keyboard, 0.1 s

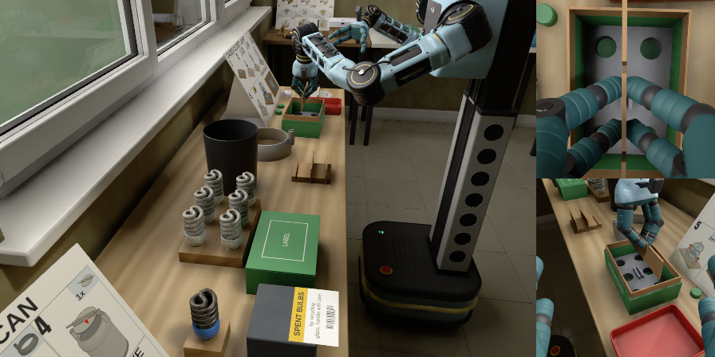R 296 354 1610, -53 30 -79, -83 0 56, 112, tips 19 -66 131, 19 66 131, -19 66 131, -19 -66 131. L 130 479 1426, 6 94 33, 98 0 -19, 0, tips 19 6 130, 19 -8 130, -19 -7 131, -19 6 131. Base. Camera 1373, 0 51 86, 100 0 0

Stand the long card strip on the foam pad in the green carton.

L> d1 f2
